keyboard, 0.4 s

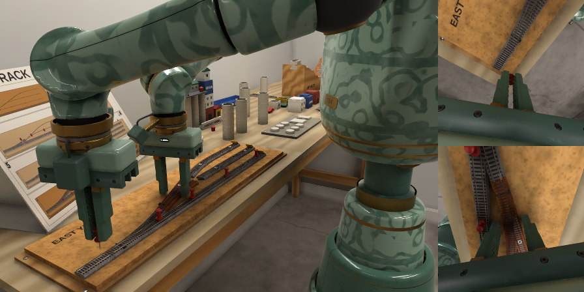R -96 300 649, 0 100 -1, -95 1 30, 35. L -167 250 419, 0 100 0, 97 0 -22, 9. Base. Camera 318, -1 31 95, 100 3 0

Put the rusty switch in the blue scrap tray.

R> f5 s1 L> x8
